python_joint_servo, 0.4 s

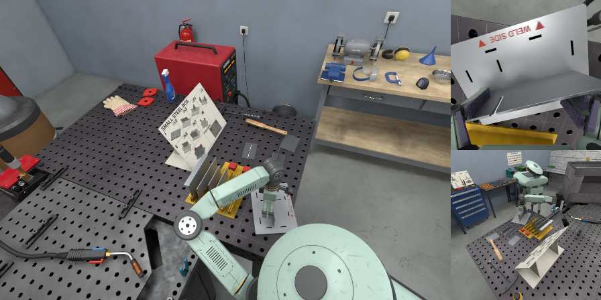R joints -8 113 71 114 61 97 39, 453 -328 36, 0 0 -100, -49 87 0, 120. Torso joints 602. Base. Camera 157 178 1001, 50 -47 -72, -73 -68 -7
arm.servo_j([-0.138, 1.970, 1.232, 1.988, 1.068, 1.700, 0.684])
arm.gripper.move(0.120)
torso.move(0.602)
base.move(0.000, 0.000, 0.000)

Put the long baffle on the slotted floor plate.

arm.servo_j([-0.115, 1.970, 1.209, 2.030, 1.051, 1.686, 0.256])
